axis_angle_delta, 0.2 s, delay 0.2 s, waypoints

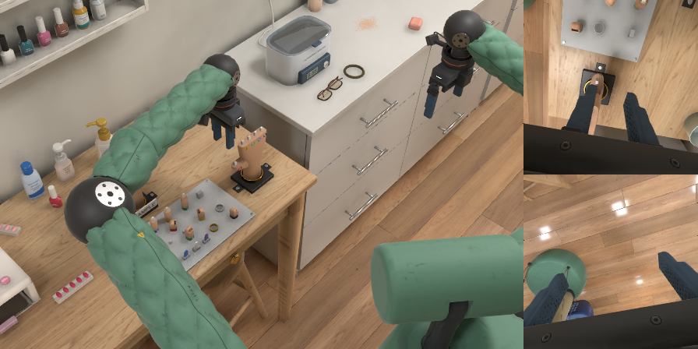R 464 -629 269, 0 0 -100, 0 -100 0, 110. L 796 -199 185, 0 0 -100, 100 6 0, 34. Base. Camera -106 528 1313, 49 -47 -74, -68 -73 1

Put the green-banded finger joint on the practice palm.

right position: 0.0 -0.1 0.0; rotation: -0.55 -0.69 -0.47 0.1
left position: 0.8 5.2 -2.3; rotation: 0.77 0.64 -0.06 0.4
base: 0.0 0.0 0.0
